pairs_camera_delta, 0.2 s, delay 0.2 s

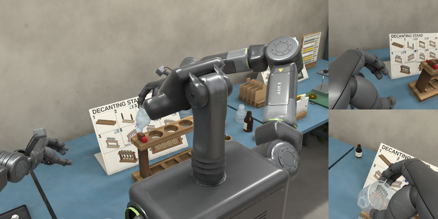R -63 -2 1212, -36 90 26, -61 -43 66, 49, tips 15 13 124, 23 78 125, 6 78 125, -10 43 56, -22 42 51. L -297 139 997, 60 37 71, 49 53 -69, 40, tips 15 -19 125, 24 -74 125, 7 -74 125, -10 -40 66, -21 -39 60. Base. Camera 910, -4 -89 -45

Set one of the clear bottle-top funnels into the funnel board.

R: position x=+14 y=-5 z=+45 rotation rx=+6.1 ry=+10.1 rz=-12.4 grip=-15 thumb thumb_x=+1 thumb_y=+14 thumb_z=-2 index index_x=-1 index_y=-7 index_z=-1 middle middle_x=+0 middle_y=-7 middle_z=-1 ring ring_x=+0 ring_y=+0 ring_z=+0 little little_x=+0 little_y=+0 little_z=+0 | L: position x=-28 y=+17 z=-27 rotation rx=-11.1 ry=-6.1 rz=+5.0 grip=+1 thumb thumb_x=+0 thumb_y=+0 thumb_z=+0 index index_x=+0 index_y=+1 index_z=+0 middle middle_x=+0 middle_y=+0 middle_z=+0 ring ring_x=+0 ring_y=+0 ring_z=+0 little little_x=+0 little_y=+0 little_z=+0 | base forward=+0 left=+0 turn_left=+0.0
